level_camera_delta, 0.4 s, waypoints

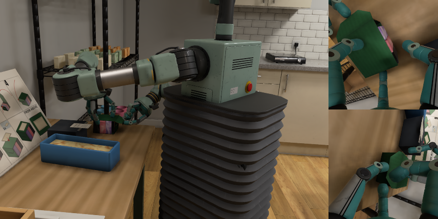R -146 436 1221, -63 52 -58, -74 -63 25, 12, tips 0 4 145, 16 10 108, -17 9 109. L -254 413 1204, 22 97 -1, -9 1 -100, 77, tips 0 46 146, 42 -23 146, -40 -23 146. Base. Camera 1258, 1 29 96, 100 -4 0

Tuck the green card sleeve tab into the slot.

R500500500500500500498t500496502i500500500m500500500 L499504499499500502498t500500500i495501501m500500500 B500500500
